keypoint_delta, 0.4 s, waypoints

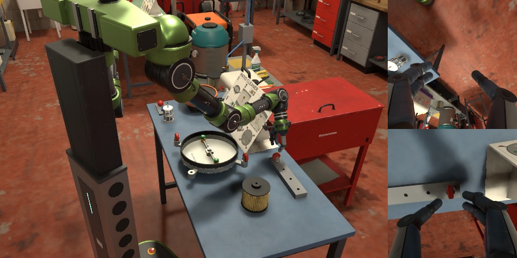R 378 982 1341, -1 100 4, -25 -4 97, 38, tips 0 -28 146, 12 27 147, -12 26 146. L -485 829 1756, 4 99 15, -92 -2 38, 74, tips 0 46 146, 12 -45 147, -12 -45 146. Base. Camera 1099, -1 55 84, 100 2 0

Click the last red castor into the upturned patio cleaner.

R500555495500500506503500497t500500500i500500500m500500500 L500500500496500502505500499t500500500i500500500m500500500 B500500500
